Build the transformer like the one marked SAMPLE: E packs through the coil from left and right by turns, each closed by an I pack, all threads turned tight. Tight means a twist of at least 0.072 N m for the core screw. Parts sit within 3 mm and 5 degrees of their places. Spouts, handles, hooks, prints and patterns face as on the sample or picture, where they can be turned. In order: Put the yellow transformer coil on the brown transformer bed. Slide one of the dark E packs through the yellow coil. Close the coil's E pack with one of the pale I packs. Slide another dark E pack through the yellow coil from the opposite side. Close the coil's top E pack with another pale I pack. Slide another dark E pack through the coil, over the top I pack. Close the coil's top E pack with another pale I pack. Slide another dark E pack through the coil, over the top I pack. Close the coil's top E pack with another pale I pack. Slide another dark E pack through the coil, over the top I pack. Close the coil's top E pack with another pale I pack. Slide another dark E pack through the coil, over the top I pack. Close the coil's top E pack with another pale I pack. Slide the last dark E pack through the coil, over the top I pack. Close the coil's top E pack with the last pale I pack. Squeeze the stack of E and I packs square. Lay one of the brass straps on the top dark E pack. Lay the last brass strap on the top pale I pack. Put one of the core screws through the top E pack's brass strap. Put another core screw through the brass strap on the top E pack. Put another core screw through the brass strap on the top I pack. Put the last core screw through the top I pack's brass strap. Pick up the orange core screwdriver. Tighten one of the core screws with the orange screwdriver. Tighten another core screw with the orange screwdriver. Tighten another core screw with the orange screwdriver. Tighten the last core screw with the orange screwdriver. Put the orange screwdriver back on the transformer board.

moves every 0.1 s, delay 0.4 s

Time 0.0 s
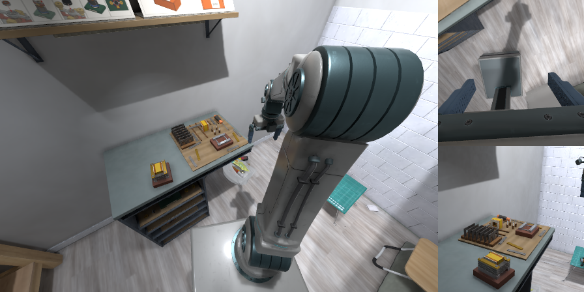C547 R550618364500600500598500518110e536522287

hold
B504500503
B514500510
B529501520
B544501531
B555502538
B562502543
R499500501 B566503546
B565503545
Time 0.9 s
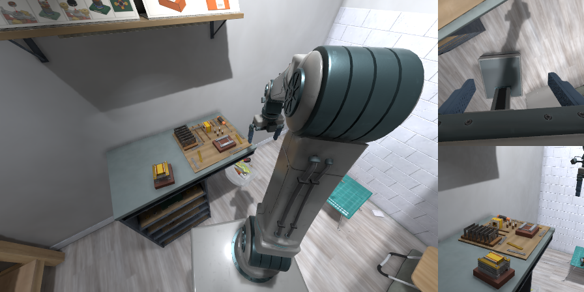C547 R550617364500600500598500518110e536522285

B561503542
B553502535
B542501527
B528501517
R501499498 B513500509
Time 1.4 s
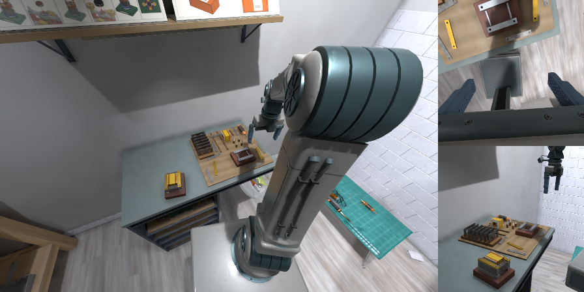C547 R550618364500600500598500518110e537522283

R501499497
hold
hold
hold
hold
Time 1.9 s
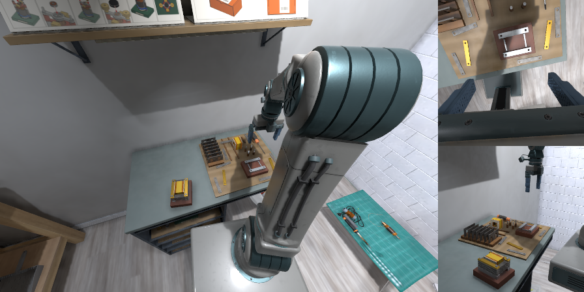C547 R550618364500600499598500518110e536522286

hold
R498505506500504500468
R496511512500509500500
R494516517500513500500
R493517519500515500500
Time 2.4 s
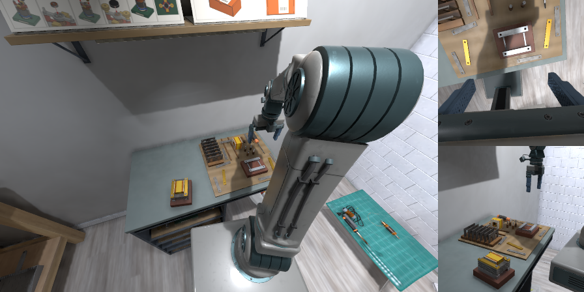C547 R550618364500600500598500518110e536522287

R492519521500517500500
R491521524500519500500
R491523525500520500500
R491523525501520500500
R491523525501520500500
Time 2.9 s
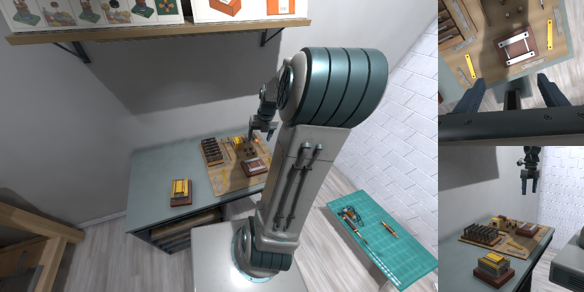C547 R547624371500600500600500499078e536524294

R490522525501520500500
R490522525500520500500
R491522525500520500500
R491523525501520500500
R491523525501520500500
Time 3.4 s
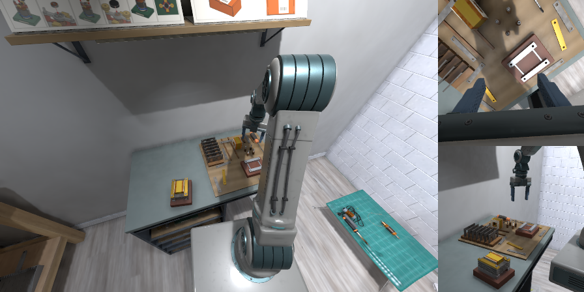C547 R543635384500600500593500464078e534529309

R491523525500520500500
R491522525500520500500
R491523525500520500500
R491522525501520500500
R491523524501520500500
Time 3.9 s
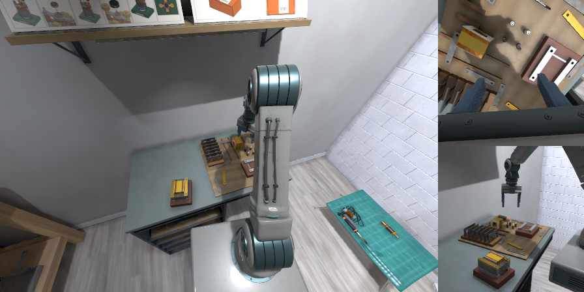C547 R538646396500600500575500434078e530538323

R492522524501519500500
R492519521500516500500
R494516518500514500500
R494513514500512500500
R496511512501510500500
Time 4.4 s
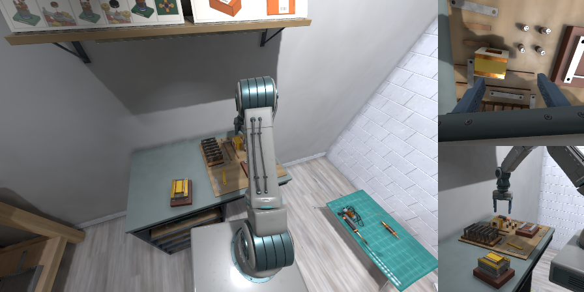C547 R533658409500600500548500412078e525550336

R497507508501506500500
hold
hold
R501500499500500500500
hold
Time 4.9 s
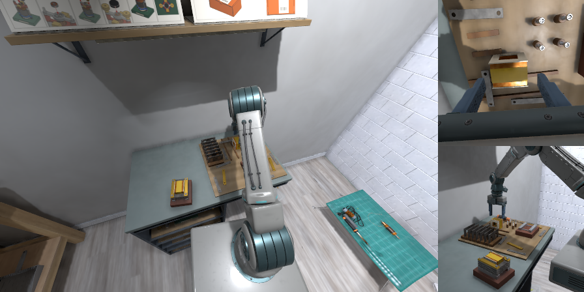C547 R531665417500600500527500404078e521559344

hold
hold
hold
R501500500
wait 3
R501506500
R501514500
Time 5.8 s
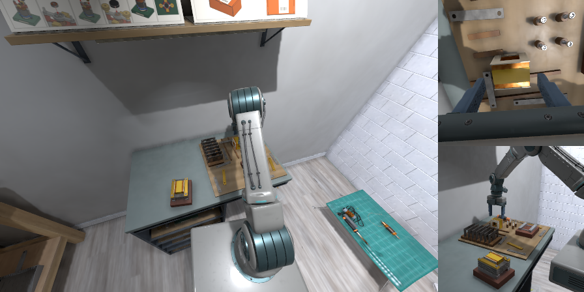C547 R531665417500600500526500404078e521560344

R501522500
R501524500
R501521499
R500516499
R500508500
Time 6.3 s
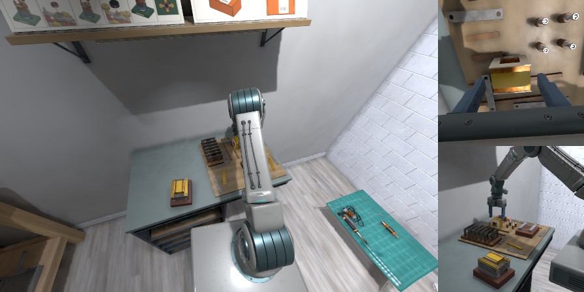C547 R531670418500600500526500404078e521563346

R500503500
hold
hold
R500499500500500500479
hold
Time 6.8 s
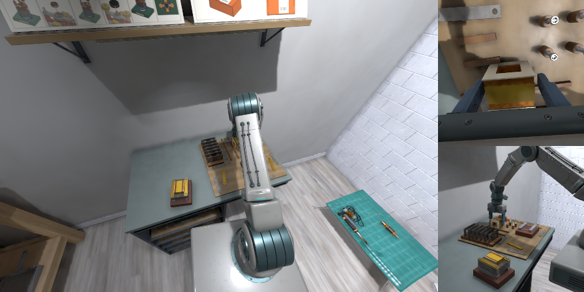C547 R531677417501600500527500404078e521566348

R500500500
hold
hold
R500500500500500500492
hold
hold
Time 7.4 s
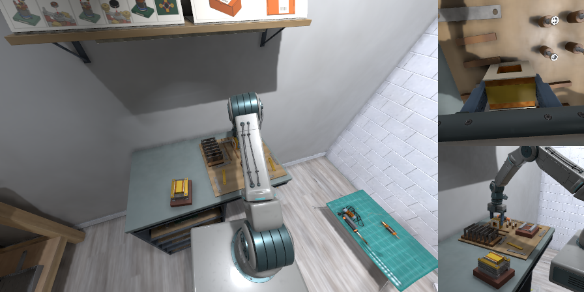C547 R531677417501600500527500404062e521566348

R500490500
R500480500500499500500
R502466497500496500500
R504459491500492500500
R507466486500487500500
R508480482500483500500
R509493481500481500500
R509496481500480500500
R509497480500480500500
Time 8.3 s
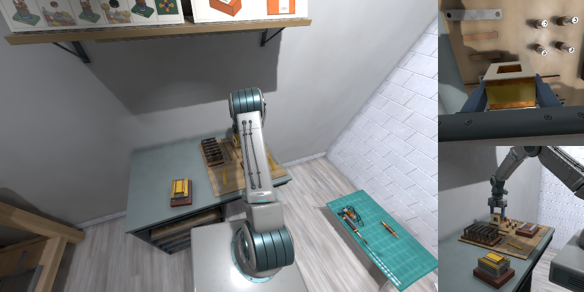C547 R532664415501600500534500406062e523557342

R508497480500480500500
R509497481500481500500
R509497481500481500500
R510497480499481500500
R509497480500480500500
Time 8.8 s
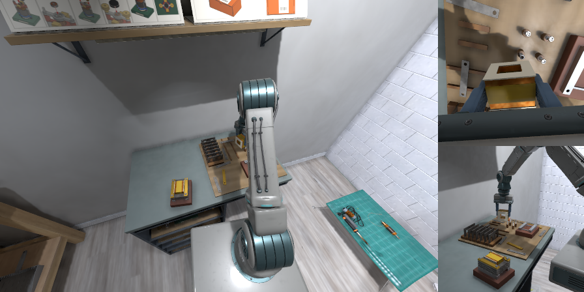C547 R536662406500600500560500420062e527551337

R509497480500480500500
R509497480500481500500
R509498480499481500500
R509498481500481500500
R509498481500480500500
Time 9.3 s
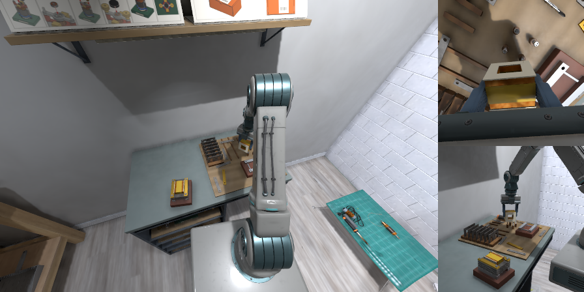C547 R541661397501600500584500445062e533545332

R509497480500480500500
R509497480500481500500
R509497480500481500500
R509497481500481500500
R509497481500481500500
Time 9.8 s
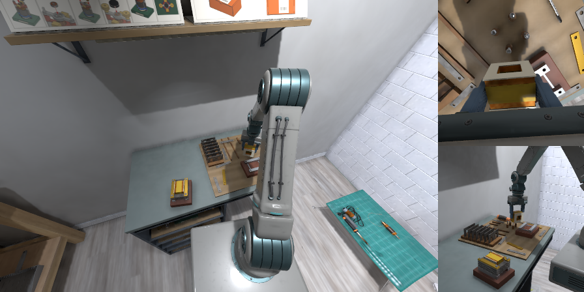C547 R545661387500600500597500477062e538540326

R507498484500484500500
R506498486500486500500
R505498488499489500500
R505498490499490500500
R503498494500494500500
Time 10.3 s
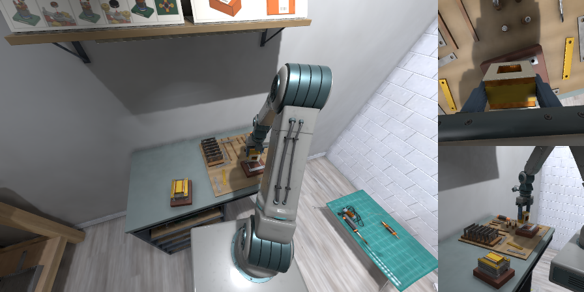C547 R550661376500600500599500514062e544536319

hold
hold
R500498500
hold
R501502500502500500500
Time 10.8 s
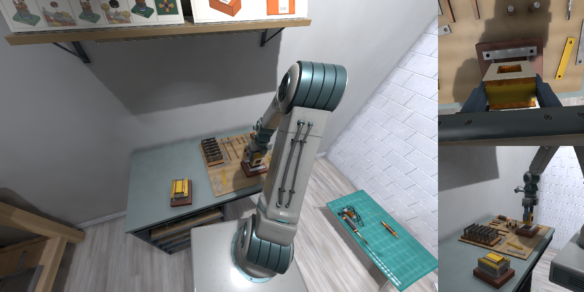C547 R553661372500600500595500530062e546535317

R501509500506500499500
R501512499507500498500
R500509499505500498500
R499504500
R500502500
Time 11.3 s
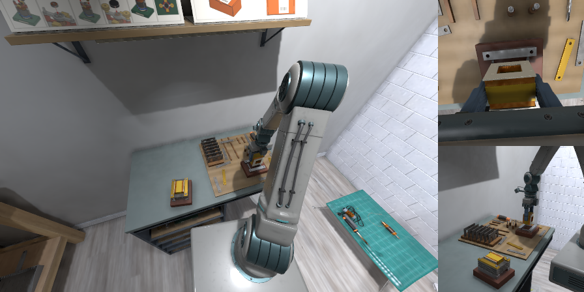C547 R553662372500600502595499530062e546535317

R501500499
R501499497
hold
R500500499499500500500
R500502500497500499500
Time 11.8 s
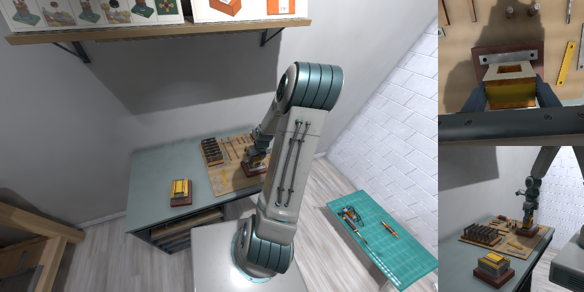C547 R553666372502600508595495530062e545535318

R500504501495500498500
R499504501495500497500
R499503500
R499502500499500500500
R498500500
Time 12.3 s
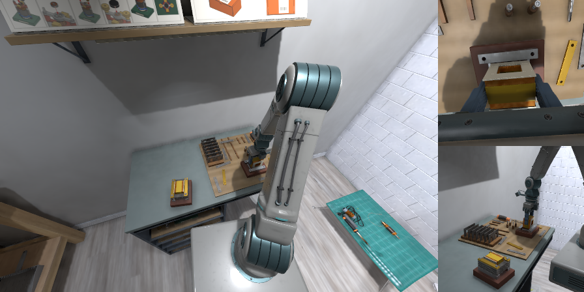C547 R553667371503600506595495530062e545536319

R498499500
R498499500
R500501499499500502500
R501502500499500504500
R501501500499500505500
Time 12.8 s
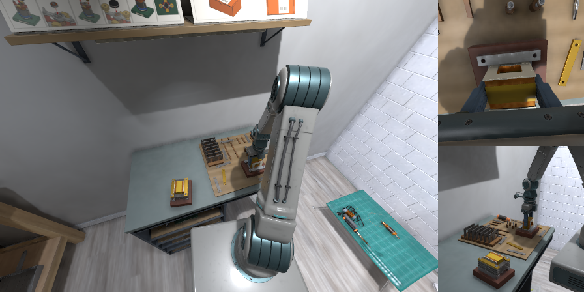C547 R552669372505600501595495530062e544538322

R501499500
hold
hold
R500500500500500500516
hold
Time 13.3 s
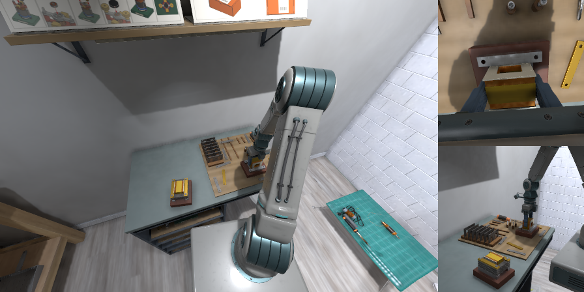C547 R553670372500600500595500530062e547539323

R501499499
hold
hold
hold
hold
hold
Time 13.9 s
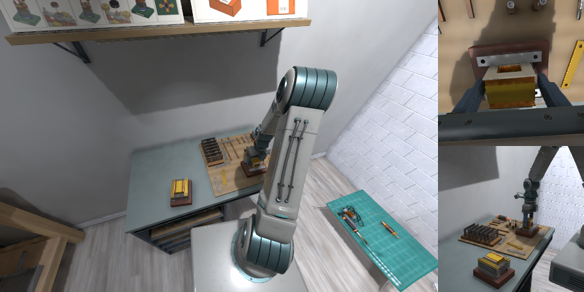C547 R553670372500600500595500530078e548539323

R500491500500500500530
R500481500
R498467500
R493461501
R477470505502500501500
R460485508503500501500
R449496509503499501500
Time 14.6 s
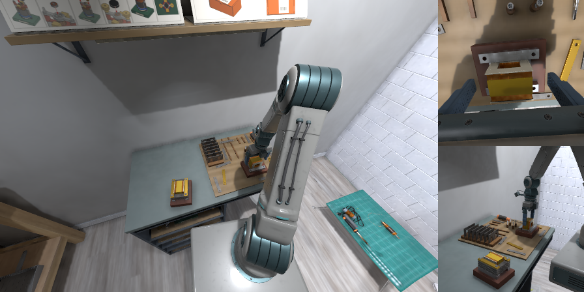C547 R553663372500600500595500530108e547536318

R446499509503499501500
R446500509504499501500
R447500510504500501500
R447500510504500501500
R447500509503500502500
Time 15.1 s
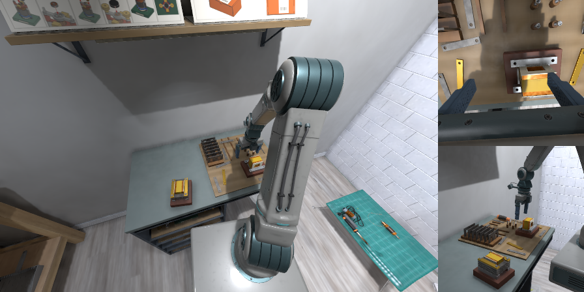C547 R534655375498600505595500531108e538532313

R447500509503499502500
R450502509503499502500
R461512507503499501500
R476524503502500501500
R489526502
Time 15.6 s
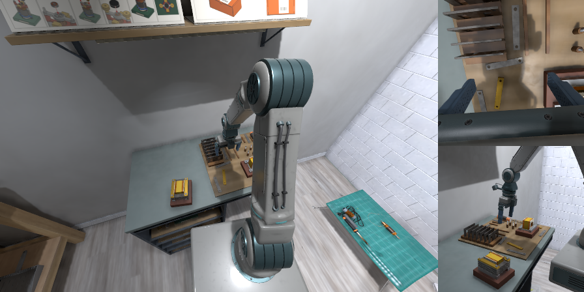C547 R510655379497599510595500531108e529533315

R497520501
R500510500
hold
hold
hold
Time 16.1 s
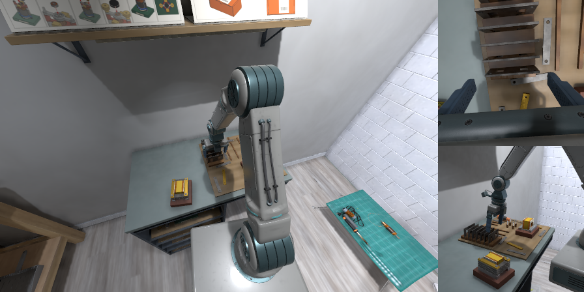C547 R496663382495599514595500532108e520538321

R501506500
R502512500
R502515500
R501512500
R500507500
hold
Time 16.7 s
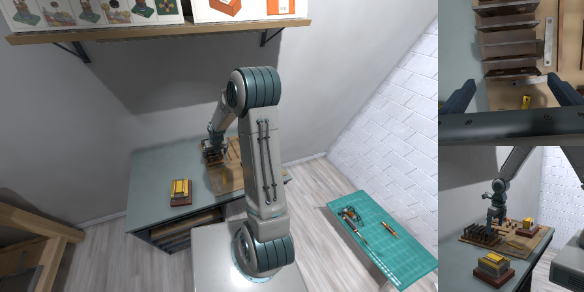C547 R496665382495599514595500532108e519539323

hold
hold
hold
R500500500500500500485
hold
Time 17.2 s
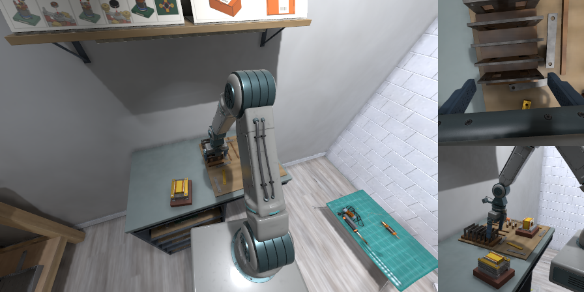C547 R496670382495599514595500532108e518542326

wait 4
R500495500
R500489500
R500480500
R498477500
R487481498497500499500
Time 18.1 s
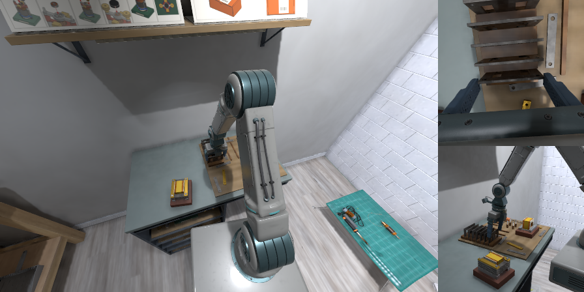C547 R496670382495599514595500532096e518542326

R473490495493500498500
R457499493490500496500e479511509
R448504492488500496500
R444507490487500496500
R446508490488500496500
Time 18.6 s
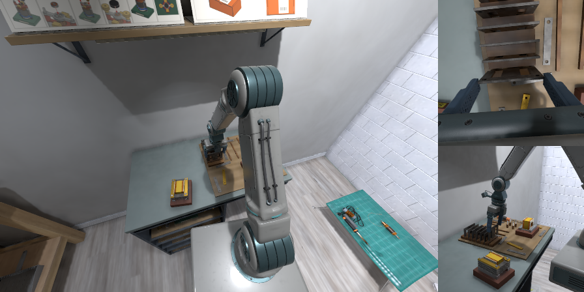C547 R494662382495599513595500532096e519538322

R456514492490500496500
R468520495493500498500
R483525501497500500500
R492525507502500501500
R496523515506500502500
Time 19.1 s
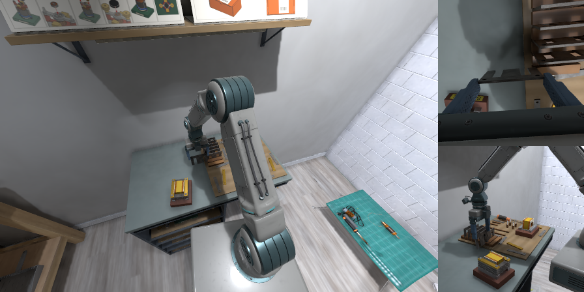C547 R467664377503600491595500532096e503550330

R494520520509500503500
R494523518509500503500
R495524513507500503500
R497522508504500502500
R499517504
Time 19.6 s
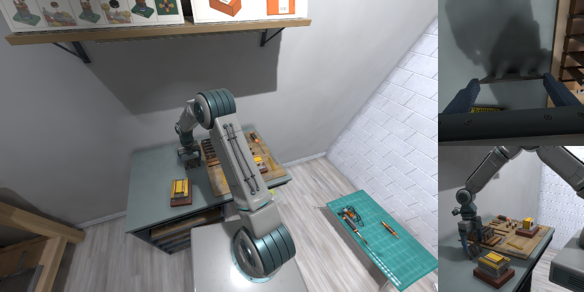C547 R460676380503600491595500532096e497559335

R500510502
hold
hold
R501500500500500501505
hold
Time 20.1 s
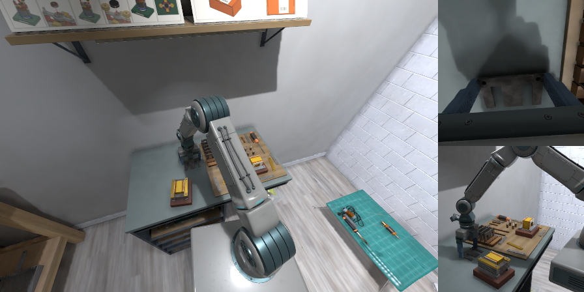C547 R458686385501600499595499532096e495564338

hold
hold
hold
R502501495
R503500490
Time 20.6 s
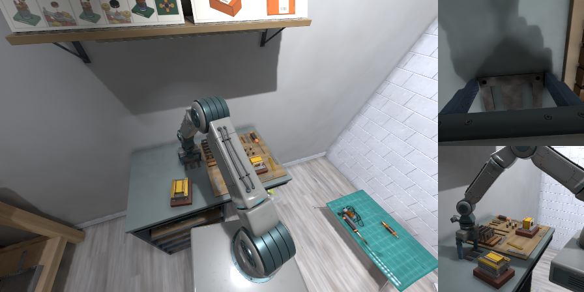C547 R458686385500600500595500532101e495564338

R504500487500500499500
R504500488
R502500493
hold
hold
hold
